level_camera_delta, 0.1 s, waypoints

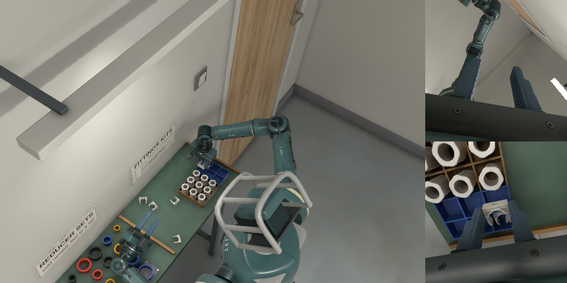R 84 1683 1195, 0 100 0, -83 0 55, 33. L -104 1564 851, 53 -34 78, -56 -83 2, 42. Base. Camera 1764, 6 78 62, 100 -8 0

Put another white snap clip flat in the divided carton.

R500513500500500500496 L500500500500500500500 B500500500
